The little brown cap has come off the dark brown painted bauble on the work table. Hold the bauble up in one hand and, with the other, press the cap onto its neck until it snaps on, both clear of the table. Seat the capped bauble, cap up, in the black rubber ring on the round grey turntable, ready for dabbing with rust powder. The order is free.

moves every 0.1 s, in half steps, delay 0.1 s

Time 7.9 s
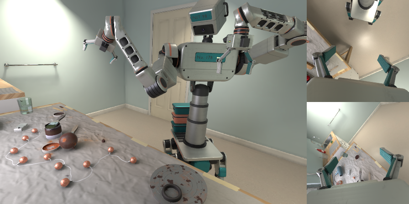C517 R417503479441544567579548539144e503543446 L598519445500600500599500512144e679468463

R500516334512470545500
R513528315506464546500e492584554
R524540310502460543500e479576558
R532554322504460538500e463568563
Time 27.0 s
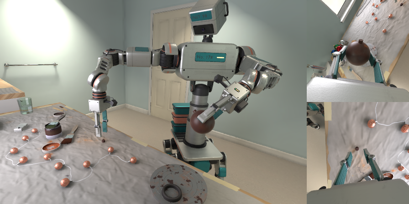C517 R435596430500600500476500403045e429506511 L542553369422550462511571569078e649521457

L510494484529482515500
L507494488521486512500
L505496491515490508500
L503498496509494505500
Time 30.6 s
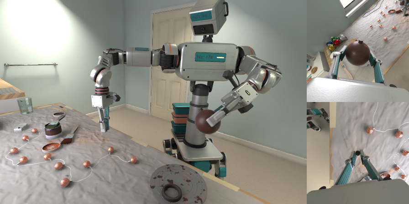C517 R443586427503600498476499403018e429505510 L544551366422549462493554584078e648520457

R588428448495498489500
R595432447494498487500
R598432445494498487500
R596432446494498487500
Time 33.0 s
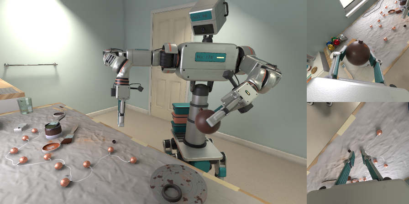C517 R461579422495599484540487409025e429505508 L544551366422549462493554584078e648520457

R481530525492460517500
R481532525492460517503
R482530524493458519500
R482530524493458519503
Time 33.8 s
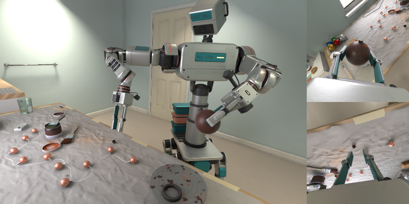C517 R455590431485594470581494442038e427502521 L544551366422549462493554584078e648520457

R485524520493466514500
R488520517494472511500e498498529
R493516512495480509500
R494510507496486506503
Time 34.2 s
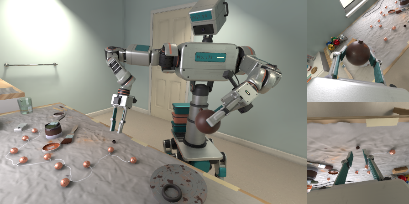C517 R453594434484592464591499458038e427501526 L544551366422549462493554584078e648521457

hold
hold
R500500500500498500500
hold
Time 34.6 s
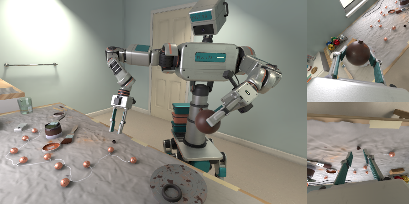C517 R452595434484591462592500461041e427501527 L544551366422549462493554584078e648521457

R500500500
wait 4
R500502500498498501497
R498506501496494502500
R498512501493486503493
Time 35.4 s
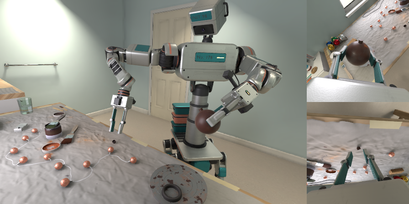C517 R452595434484591462592500462039e427501527 L544551366422549462493554584078e648521457

R498516501490480502492
R498524496488478503500
R496530491488480503500
R496536486493486503500
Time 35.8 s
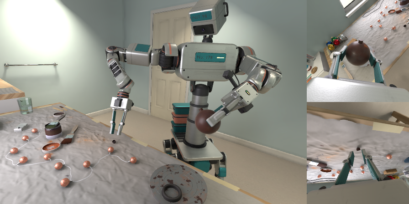C517 R452599433488588454597500474030e427500529 L544551366422549462493554584078e648521457

R494538483496492502500
R496534482498496501500
R497528484
R499518489
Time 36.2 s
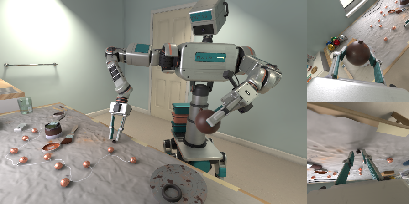C517 R451605431489587452597500478030e427502525 L544551365422549462493554584078e648521457

R499512494
hold
hold
hold
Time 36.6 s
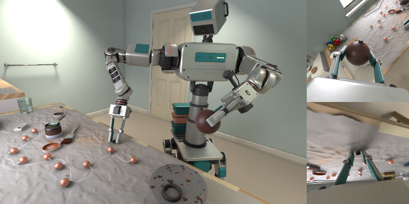C517 R451606430489587452597500478030e427503524 L544551366422549462493554584078e648521457

R500500500500500500479
hold
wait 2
R500498500
R500488500
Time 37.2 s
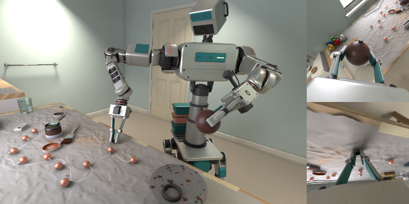C517 R451606430489587452597500478017e427503524 L544551366422549462493554584078e648521457

R500474500
R500460500500504496500
R498452501503506492500
R497454499506512484500
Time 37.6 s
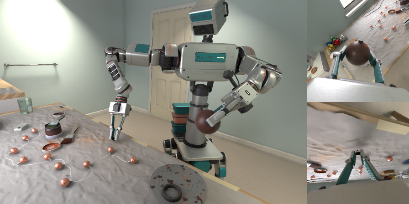C517 R451601430490587453597498476017e427501527 L544551366422549462493554584078e648521457

R495462498508518479500
R495478498509524472500
R496492497509528467500
R496500497511528466500
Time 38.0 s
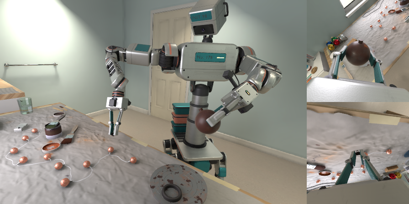C517 R450596430496590457593488465017e427500529 L544551366422549462493554584078e648521457

R495502498510528464500e500510496
R495504498513528465500
R495504498512530464500
R496504497513530465500
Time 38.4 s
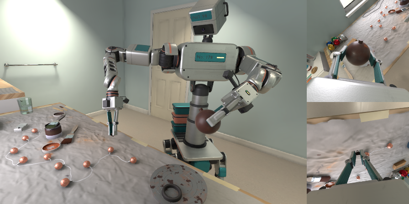C517 R449596429510593464579470446017e427501528 L544551366422549462493554584078e648520457

R495504498511530466500
R495502498511530466500
R495502498512530464500
R495502498512530464500
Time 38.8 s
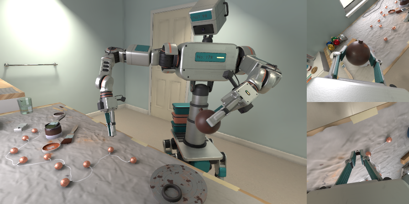C517 R448597429522592467563461433017e427502527 L544551366422549462493554584078e648520457

R495502498512528464500
R495502498511528466500
R496502497511530466500
R496502497511530466500
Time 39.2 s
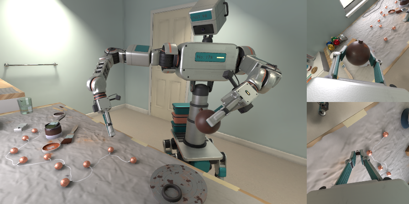C517 R447597428537587468538455419017e427503525 L544551366422549462493554584078e648520457

R495502498510530464500
R493502499512530464500
R494502496512530464500
R496502495513528465500
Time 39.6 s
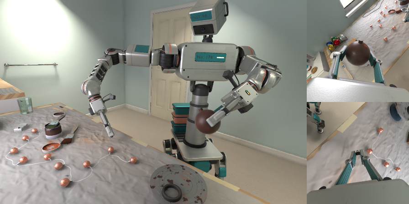C517 R446598428549580466512455411017e427504523 L544551366422549462493554584078e648520457

R496502495511528466500
R494502496511530466500
R493502499511530466500
R494502496511530466500
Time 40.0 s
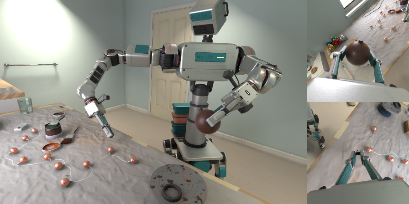C517 R446598427559571462487461409017e428505520 L544551366422549462493554584078e648520457

R494502496512530464500
R494502496512530464500
R492502497510530464500
R494502496511530466500
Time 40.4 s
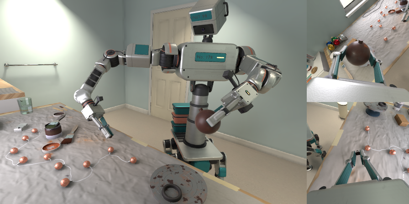C517 R445598427565562456466472410017e428506518 L544551366422549462493554584078e648520457

R494500496511530466500
R494502496513528465500
R495504498511528466500
R494512496509524472500
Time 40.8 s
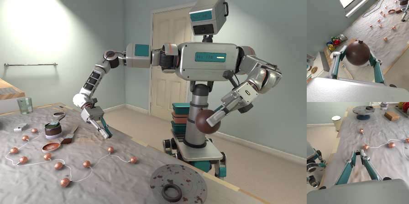C517 R443598426568551448446487417017e428508516 L544551366422549462493554584078e648520457

R495520498507520477500
R496530497506514484500
R497536499504510489500
R499534498
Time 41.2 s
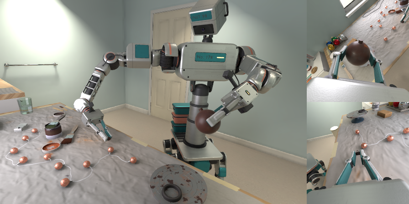C517 R443603426569544442436499423017e429511510 L544551366422549462493554584078e648520457

R500528500
R501520502
R500512500
R500506500
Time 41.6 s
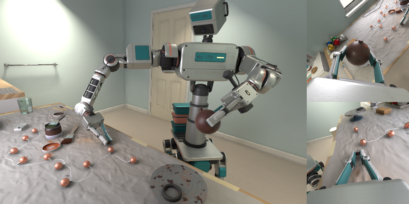C517 R443607426568543441435500424017e430514507 L544551366422549462493554584078e648520457

hold
hold
R500500500500500500517
hold
hold
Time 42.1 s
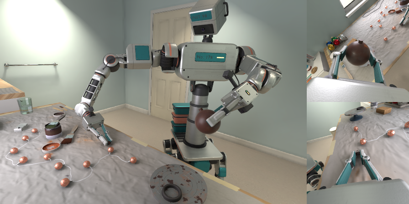C517 R443607426568543441435500424018e430514507 L544551366422549462493554584078e648520457

hold
hold
hold
R498500501
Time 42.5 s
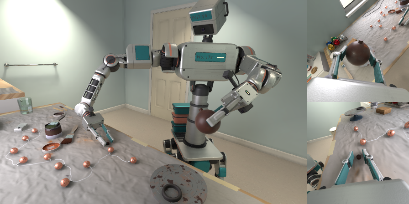C517 R443607426568543441435500424034e430514507 L544551366422549462493554584078e648520457

R493496508
R484490514501500502500
R478484519504498505503
R478480519507498510500
R483480515513496518500
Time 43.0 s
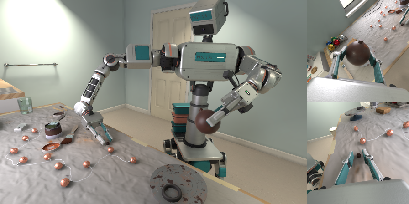C517 R440606428568545442435500424034e430512509 L544551366422549462493554584078e648520457

R492482511518496525504
R501484502522494529500
R506488495525494535500
R510488489526494537500
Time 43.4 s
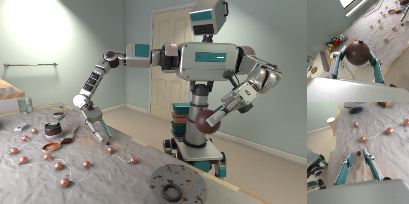C517 R439603430563558448437499422039e428507517 L544551366422549462493554584078e648520457

R510488489526494537500
R510488489526494537500
R510490489526494537503
R510490489527494538500
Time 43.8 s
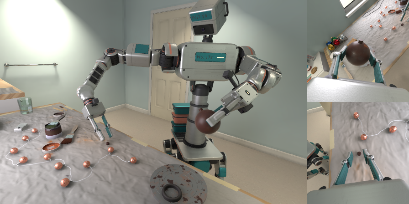C517 R441600428548580463441498419039e427503521 L544551366422549462493554584078e648520457

R511492490527494538504
R511490490527494538500
R508490489526494537500
R508490489526494537500
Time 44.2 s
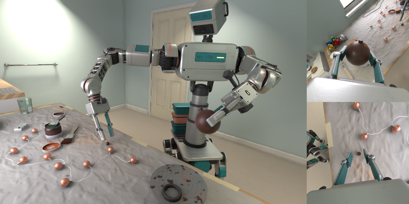C517 R443599426532592476444498417043e428503518 L544551366422549462493554584078e648520457

R508490489526494537500
R508490489525494535500
R507490490521496532503
R506492493515496524503
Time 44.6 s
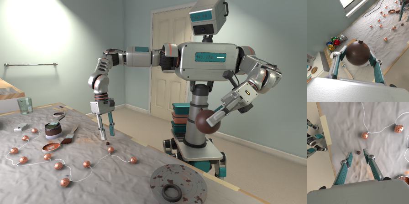C517 R444597424512599492447499415043e429506510 L544551366422549462493554584078e648520457

R505494496510498517503
R501496497
hold
hold
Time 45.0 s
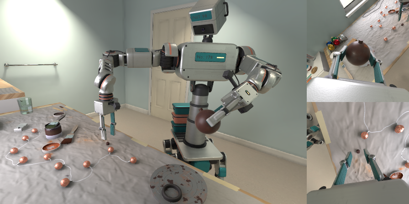C517 R445596423500600500449500414046e431508504 L544551366422549462493554584078e648520457

hold
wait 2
R497506504500500500497
R492514506502500499492
R489524510
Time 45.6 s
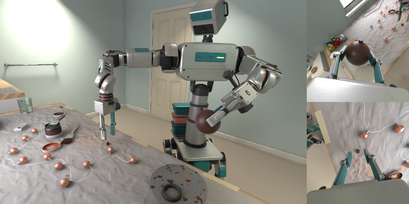C517 R445596424500600500449500414039e431508504 L544551365422549462493554584078e648520457

R489532510500498500494
R493538508500498500500
R494540505
R496536502
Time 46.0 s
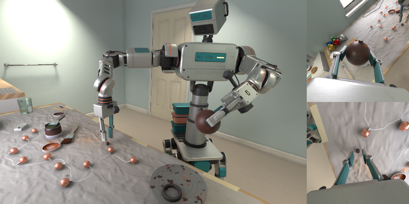C517 R443601425500600500449500414032e431509504 L544551366422549462493554584078e648520457

R498530501
R500520500
R501512502
R500506500
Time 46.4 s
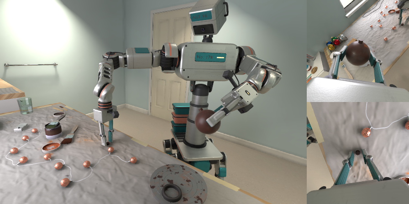C517 R443607425500600500449501414032e431510502 L544551366422549462493554584078e648520457

hold
hold
R500500500500500500477
hold
hold
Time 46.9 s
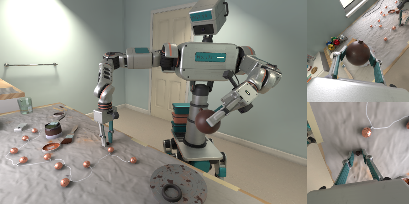C517 R443607425500600500449500414032e431510502 L544551366422549462493554584078e648520457

hold
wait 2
R500498500
R500490500
R500476500
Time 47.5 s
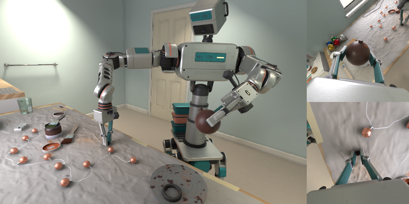C517 R443607425500600500449500414017e431510503 L544551366422549462493554584078e648520457

R502456499
R505440497
R515422491499498498500
R531410481498496496500
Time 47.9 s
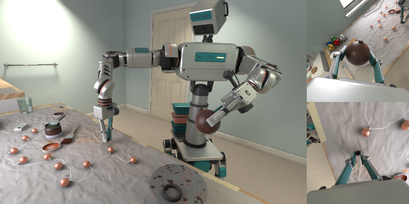C517 R443599425500600500449500414017e430508505 L544551366422549462493554584078e648520457

R549408473497494493500
R565410463496492491500
R579418457495490489500
R589424450492490488500
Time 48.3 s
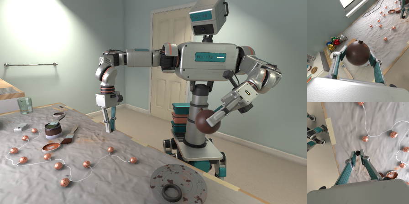C517 R452583420504600498453500412017e431507502 L544551366422549462493554584078e648520457

R596426446492490488500
R598428445491488486500
R598428445491488486500
R596428446491488486500e524494443
